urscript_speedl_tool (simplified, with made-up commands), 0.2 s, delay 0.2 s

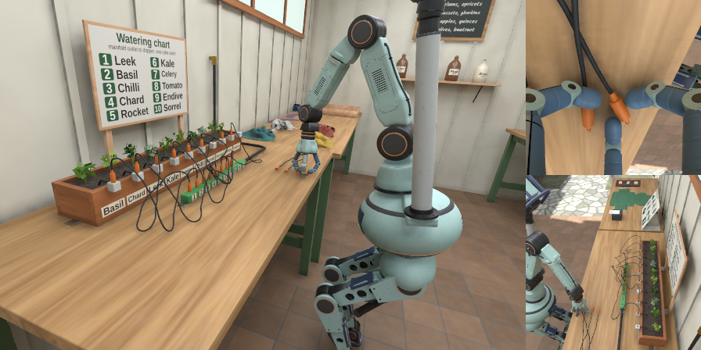R 201 412 1147, -1 99 -15, 71 -10 -69, 27, tips 0 -22 133, 19 11 133, -19 11 133. Base. Camera 418, 2 35 94, 100 -6 0

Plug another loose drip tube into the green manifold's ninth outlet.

speedl(in_tool([0.000, 0.000, 0.000, 0.00, 0.00, 0.00]), a=5)
rq_move(203)
set_thumb([0.000, -0.005, 0.002])
set_index([0.000, 0.000, 0.000])
set_middle([0.000, 0.000, 0.000])
set_base([0.000, 0.000, 0.00])
